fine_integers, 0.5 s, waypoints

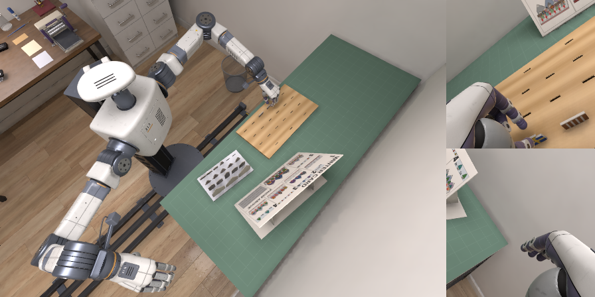R 401 -478 1164, 0 0 -100, 100 0 0, 96, tips 15 -12 123, 21 106 124, 4 106 125, -13 107 122, -28 104 102. L 568 368 858, 9 -3 -100, -93 35 -10, 4, tips 15 -33 124, 16 -61 126, 6 -44 74, -10 -40 66, -22 -39 60. Base. Camera 629 -346 1877, -19 35 -92, 94 32 -8
40142,-47836,116431,22209,22218,0,9600,1494,-1195,12309,2112,10564,12424,394,10618,12530,-1255,10668,12163,-2814,10436,10223,56791,36805,85821,-17579,25329,-1250,415,1492,-3294,12420,1589,-6062,12560,639,-4355,7424,-958,-4003,6581,-2162,-3929,5954,0,0,0

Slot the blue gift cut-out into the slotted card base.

40163,-47825,116430,22209,22219,-2,9600,1493,-1193,12310,2112,10562,12425,394,10616,12531,-1256,10666,12164,-2815,10434,10224,56777,36758,83365,-17579,25332,-1242,0,1495,-3845,12424,1633,-5270,12577,637,-4358,7436,-958,-4003,6588,-2148,-3939,5957,-9,-14,-1
